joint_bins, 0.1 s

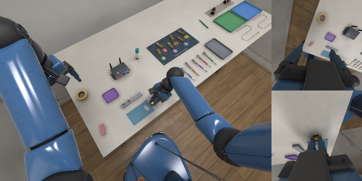R joints 31 -8 87 24 -88 69, 351 -275 820, 10 42 -90, -97 23 0, 15. L joints -24 40 75 0 -114 24, 594 -18 1100, 0 0 -100, 0 -100 0, 94. Torso joints 818. Base. Camera 274 -39 1491, 28 -31 -91, -77 -64 -1

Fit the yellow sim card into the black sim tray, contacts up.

128 128 128 128 128 128 81 128 128 128 128 128 128 255 128 128 128 128
